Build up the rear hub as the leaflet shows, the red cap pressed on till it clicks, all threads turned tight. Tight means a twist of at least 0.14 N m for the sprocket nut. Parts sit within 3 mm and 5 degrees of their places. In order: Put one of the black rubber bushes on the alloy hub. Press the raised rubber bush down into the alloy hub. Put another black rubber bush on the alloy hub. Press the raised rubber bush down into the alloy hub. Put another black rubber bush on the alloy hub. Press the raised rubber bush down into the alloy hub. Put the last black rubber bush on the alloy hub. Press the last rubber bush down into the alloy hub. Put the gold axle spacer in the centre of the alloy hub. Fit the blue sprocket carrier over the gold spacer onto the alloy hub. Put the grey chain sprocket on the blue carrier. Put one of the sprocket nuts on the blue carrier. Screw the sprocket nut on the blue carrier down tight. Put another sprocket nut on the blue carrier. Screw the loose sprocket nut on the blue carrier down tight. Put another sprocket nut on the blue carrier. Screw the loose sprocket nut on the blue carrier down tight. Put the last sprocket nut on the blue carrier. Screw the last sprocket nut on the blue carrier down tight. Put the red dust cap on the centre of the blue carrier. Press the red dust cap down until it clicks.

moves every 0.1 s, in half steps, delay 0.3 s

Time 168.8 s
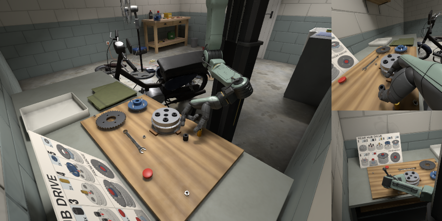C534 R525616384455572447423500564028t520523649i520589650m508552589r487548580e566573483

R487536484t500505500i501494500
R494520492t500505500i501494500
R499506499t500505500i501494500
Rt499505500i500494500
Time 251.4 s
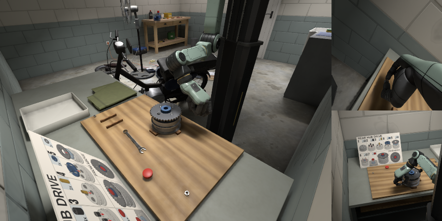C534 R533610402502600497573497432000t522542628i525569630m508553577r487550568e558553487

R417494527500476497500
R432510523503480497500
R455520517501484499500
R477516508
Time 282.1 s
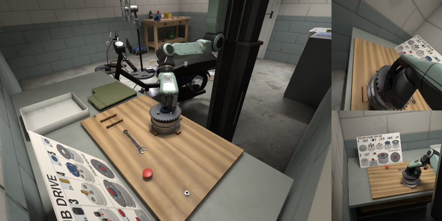C534 R507609411500600496507496400008t520536629i524574631m508553578r486552569e567553496

Rt501501500m500501505r500499505
hold
hold
R500500500501484501500
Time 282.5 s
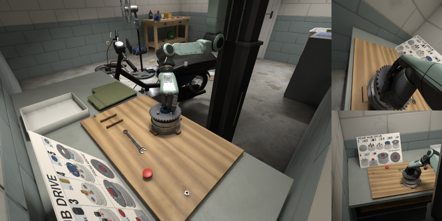C534 R507609411500600496507496400010t522536629i524577631m508552588r486549578e567553496

R500500500501468501500
R500500500500464500500
R500500500500464500500
R500500500500464500500
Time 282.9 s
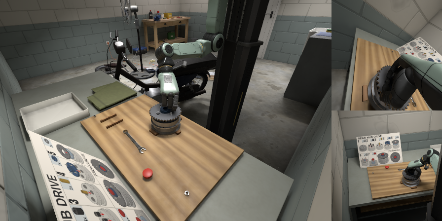C534 R507609411500600496518497402010t522536629i524577631m508553589r487548579e564553494

R500500500501464499500
R501500499501464499500
R501500499501464499500
R500500500500464500500
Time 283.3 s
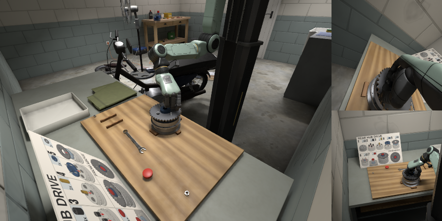C534 R507610411501600497545497411010t522536629i523577631m508553589r487548579e557553489

R500498500500464500500
R500498500501464499500
R500500500501464499500
R500500500500464500500
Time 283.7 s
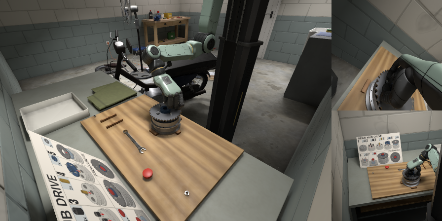C534 R507610411502600497568497426010t522536629i524577631m508553589r487548579e550552483

R501500499500464500500
R501500499500464500500
R500500500501464499500
R500500500501464499500
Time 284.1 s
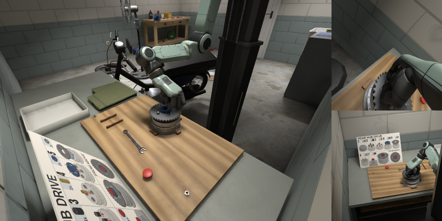C534 R508610411503600498585497448010t522536629i523577631m508553589r487548579e544550477

R500500500500468500500
R500498500500480500500
hold
hold
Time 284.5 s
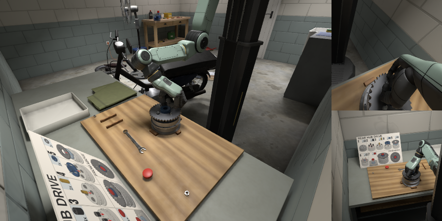C534 R508610411503600498596496472010t522536629i524577631m508553589r487548579e539548472

hold
Rt500501500i500498500
Rt500504500i500495500
hold
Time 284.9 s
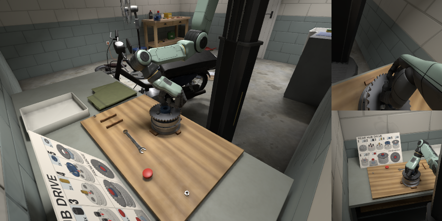C534 R508609411503600499597496476010t522536629i523577631m508553589r487548579e539547471

Ri501495500
Ri501495500
Rt500501500i501495500
Rt500503500i500495500
Rt500504500i500495500
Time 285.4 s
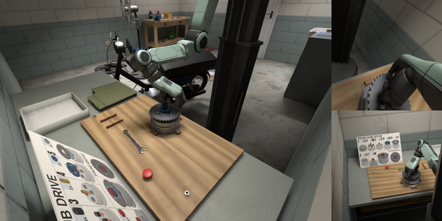C534 R508609411504600499597496475003t522540629i524572631m508553589r487548579e539547471

Rt500503498i500496498
Rm500500499r500500499
R500502500500502500500m500500498r500501498
R499502499500514500500t501504497i501496497m500500497r500501497
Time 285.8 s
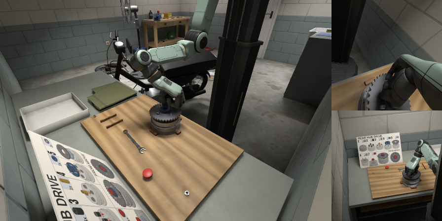C534 R508609411504600499597496475000t522541630i524568632m508553589r487548579e539547471

R499500499500526500500t501506497i501494497
R497500500500530500500
R499500501500532500500t501507498i501493497m500500498r500500498
R497500500500532500500t501508497m500500498
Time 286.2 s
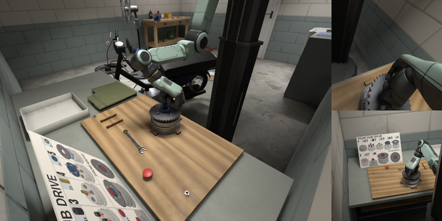C534 R508610411504600499595496468001t522541628i525568631m508553587r487549577e540548473

R499502499500532500500i502492496m500500498r500500498
R499502499499534501500t503509497i502491495m500500498
R497502500499534501500t503509496
R499502499500532500500t503510496i501490494
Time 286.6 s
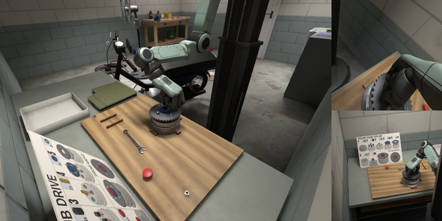C534 R508609411503600498585496447000t521541628i524568631m508553585r487549575e544550478

R499502499500532500500i502489494
R496502499500532500500t504511495r500500499
R496502499500532500500t505512494i502488493
R497502500500534500500
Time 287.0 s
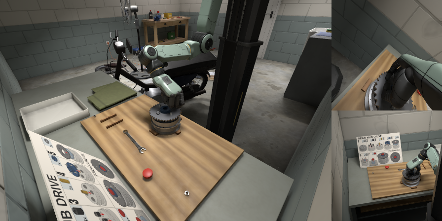C534 R508609411502600498569497428001t520541629i525568631m508553583r487549574e551552483

R496502499499532501500t505513494i501487493m500500499
R494502497499518501500
R493502499500506500500t505515493i501487492r500501499
R496502499
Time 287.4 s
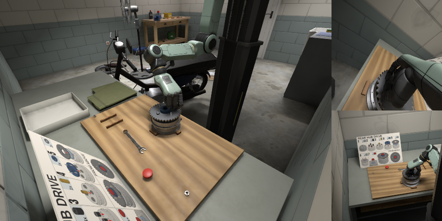C534 R508609411502600497549496413001t520541629i525568631m508553583r487549573e557553488

Rt505516492i502486491m500500499
Rt502512494i502489494
Rt501504498i501496498
Rt499499500i500501500m500500501
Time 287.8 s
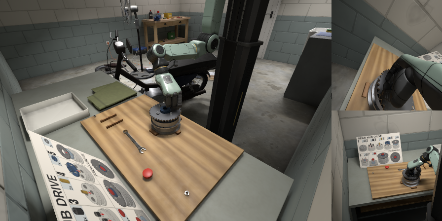C534 R508609411502600497544496410000t522541629i524567631m509553582r487550572e558553489

hold
Rt499498500i499502500
hold
Rt500496500i500503500
Rt500494500i499509500m500500502r500499502
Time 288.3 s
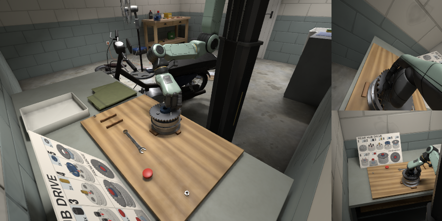C534 R507609410501600497544496410002t522540629i524569631m509553582r487550572e557553488

Rt500496500i499510500m500500503r500499505
Rt500499500i499505500m499500505r500499506
Rm499500505
Rr500500503
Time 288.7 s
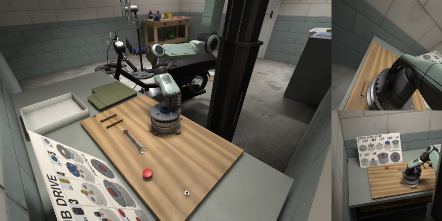C534 R507609411502600497544496410011t522535629i524576631m509553584r487549574e557553488

Rm500500502
hold
hold
R500500500500486500500
R499500499500472500500
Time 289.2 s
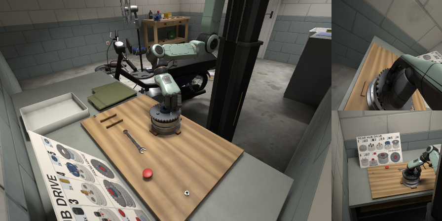C534 R507609410502600497544496410011t522536629i523578631m508552589r487549580e557553488

R499500499500468500500
R499500499500468500500
R500500500500468500500
R500498500500468500500
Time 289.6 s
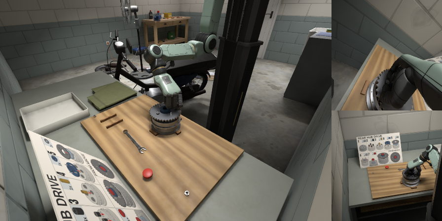C534 R507610410502600497558496419011t522536629i523577631m508552589r487549580e553552485

R500498500501468499500
R501500499501468499500
R501500499500468500500
R500500500500468500500
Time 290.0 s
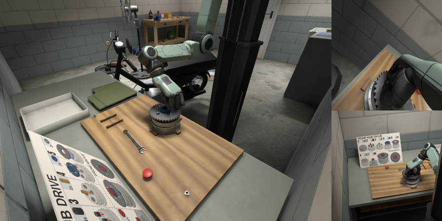C534 R507609410503600497576496436011t522536629i523577631m508552589r487549580e547551480

R501500501500468500500
R501500501500468500500
R500500500501468501500
R499498499501472501500
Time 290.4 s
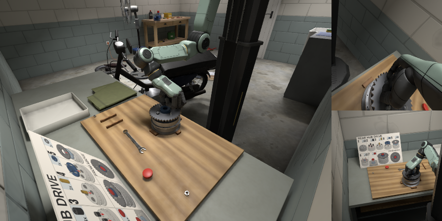C534 R507610410503600498590496456011t522536629i523577631m508552589r487549580e542549475

R501500499501482499500
hold
hold
Rt500501500i500498500
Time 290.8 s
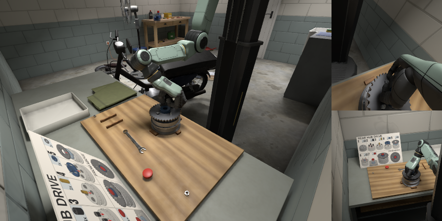C534 R507610410503600499597497475011t522535629i523577631m508552589r487549580e538547471

R500500500t500504500i501494500
hold
Ri501494500
Rt500502500i501494500
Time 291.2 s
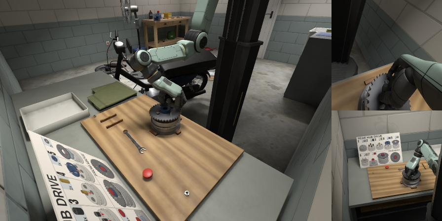C534 R508610410503600499597496475009t522536629i523576631m508552589r487549580e538547470

Ri500494500
Rt499502499i500494499
Rt500504499i500500499
Rt499500499i500498499
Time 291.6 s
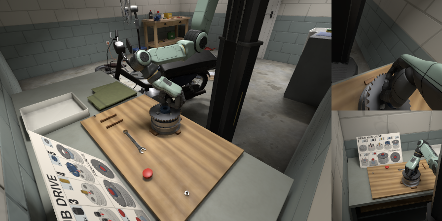C534 R508609410503600499597496475002t523540629i524568632m508553589r487549580e538547470

Rt501510495i502490494m500500499r500500498
Rt502518490i504481488m500500496r500500496
Rt503525485i506475482
R500500500500502500500t503523487i505477485m500500496r500500496
R500500500500514500500t503525485i506475482m500500496r500500497
R499500501500526500500m500500496r500500497
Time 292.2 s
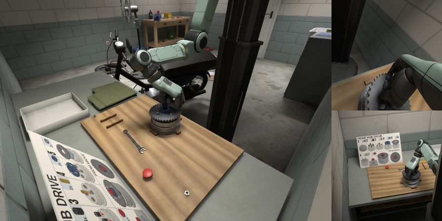C534 R508609410503600499597496475000t523541629i525567631m508553586r487549576e538547470

R497500500500532500500t503523486i505477484m500500496r500501497
R497500500500534500500t505525484i506475481m500500496r500501497
R497500500500534500500r500501497
R497502500500534500500m500500497r500501497
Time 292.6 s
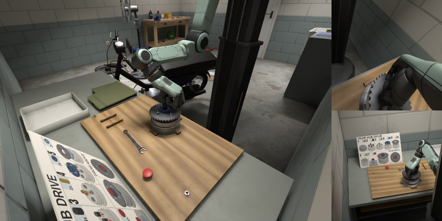C534 R508609410503600499592497460000t521541629i525567632m508553581r487549573e541549474

R497502500499534501500m500501497r500501497
R497502500499534501500
R496502499500534500500
R496502499500534500500
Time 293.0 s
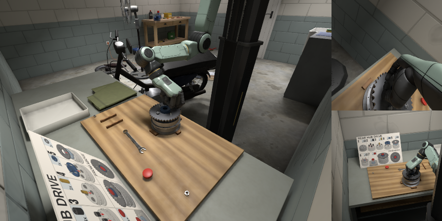C534 R508609410503600498581497441000t520541629i525567632m508553578r487551569e545550478

R496502499500534500500
R494502500500532500500
R494502500499522501500
hold
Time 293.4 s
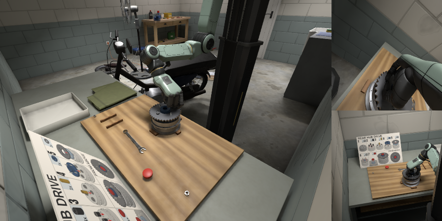C534 R508609410502600497561497421001t518541629i525567632m508554576r487551568e552552484

Rt511526484i505475482r500501500
hold
Rt509520489i504481487
Rt503507497i501493496r500499500
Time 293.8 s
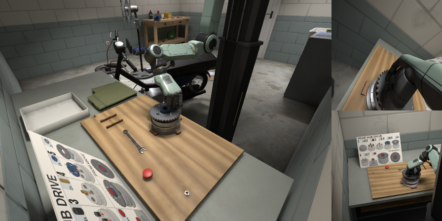C534 R508609411502600497554496416000t517541629i525567632m508554576r487552568e555552486

Rt500499500i499500500r500499500
Ri500501500
Rt500498500
R496500499i501501499
Rt500496500i500503500
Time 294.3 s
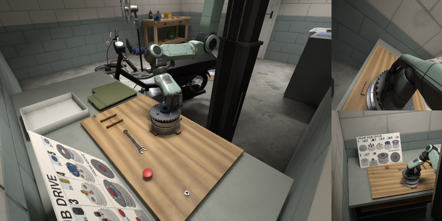C534 R508609410501600497554496416002t517541629i524569632m508554576r487551568e555552486

Rt501494500i499509499m500499504r500499503
Rt503495500i498509499m500498508r500499506
Rt504498500i499505499m500498509r500497508
Rt504501500m500500507r500498508
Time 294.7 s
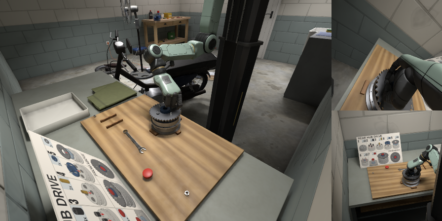C534 R507609410501600497553496416007t517537629i525572632m508553577r487551568e554552486

Ri500499500m500501506r500499506
hold
hold
Rm500500501
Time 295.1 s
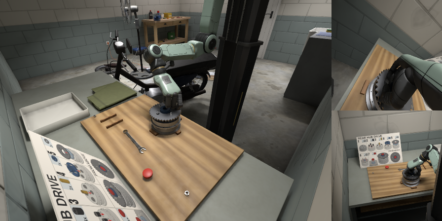C534 R507609410501600497553496416011t521535629i524577631m508552587r487548578e554552486

hold
Re499510499
Re499518499
Re499522499
Re499524499
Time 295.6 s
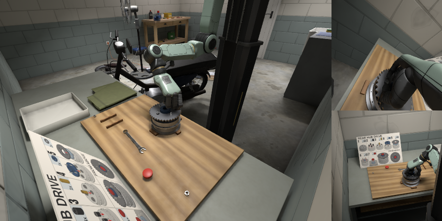C534 R507609410501600497554496416010t522536629i524577631m508552589r487548579e554553486

R500498500e497528497
Re497532497
Re496536496
Re494538497
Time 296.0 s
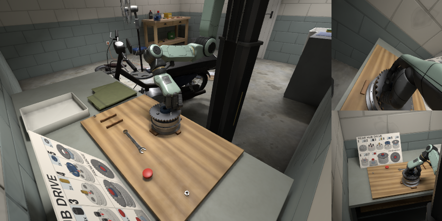C534 R507609410501600497553496416010t522536629i524577631m508552589r487548579e554559486

Re493538496
Re492538494
Re492538494
Re490538493
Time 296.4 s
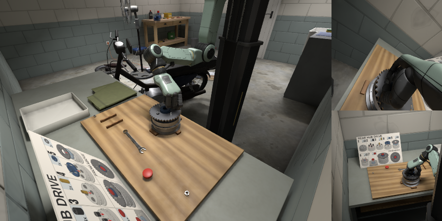C534 R507609410501600497554497416010t522536629i524577631m508552589r487548579e554567486

Re490538493
Re489538491
Re489538491
Re489538491
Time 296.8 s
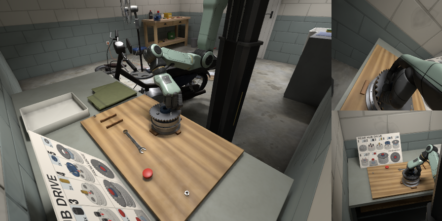C534 R507609410501600497553496416010t522536629i524577631m508552589r487548579e552575485

Re487538490
Re486538489
R500502500e487532490
Re490524493
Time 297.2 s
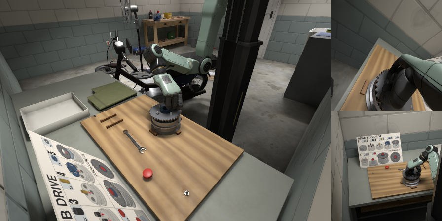C534 R507609410501600497554497416010t522536629i524577631m508552589r487548579e550584483

Re492518494
hold
Re496508496
hold
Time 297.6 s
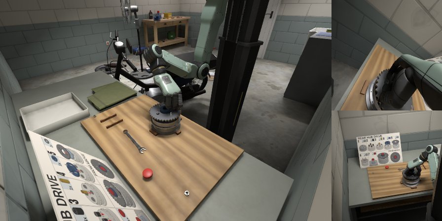C534 R507609410501600497554496416010t522536629i524577631m508552589r487548579e548590481

hold
hold
hold
R501476493500502500500i500501500
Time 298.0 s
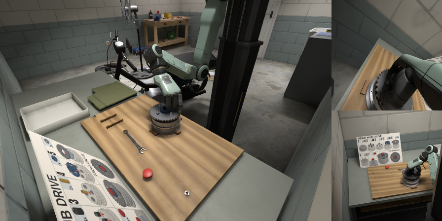C534 R507609410501600497554496416010t522536629i524577631m508552589r487548579e547591481

R501454482500504500500
R503462449500508500500
R507482417501512499500
R509496401501512499500
R510504397500512500500
